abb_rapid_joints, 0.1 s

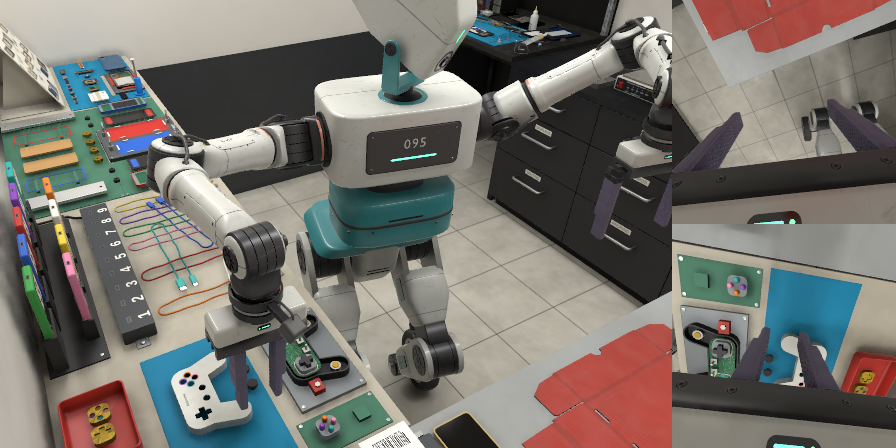R joints 116 50 -112 72 -77 95 6, 536 -400 88, 1 -6 -100, 23 -97 6, 42. L joints -30 132 44 97 126 -92 33, 429 313 175, 0 0 -100, 0 -100 0, 128. Torso joints 209. Base. Camera 1082 -444 766, -78 23 -57, 28 96 0
T_ROB_R: MoveAbsJ [116.1,49.6,-111.9,71.6,-77.2,94.6,5.8], vmax, fine, tool0;
T_ROB_R: g_MoveTo 42.3;
T_ROB_L: MoveAbsJ [-29.6,131.8,44.0,96.7,125.9,-91.5,33.2], vmax, fine, tool0;
T_ROB_L: g_MoveTo 128.0;
Set_torso [208.5];
Set_base [0.0,0.0,0.0];

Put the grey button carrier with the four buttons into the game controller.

T_ROB_R: MoveAbsJ [114.7,43.2,-111.7,68.4,-73.4,92.8,8.8], vmax, fine, tool0;
T_ROB_L: MoveAbsJ [-29.6,131.7,43.9,96.8,125.8,-91.5,33.2], vmax, fine, tool0;
Set_base [-0.1,0.0,0.0];
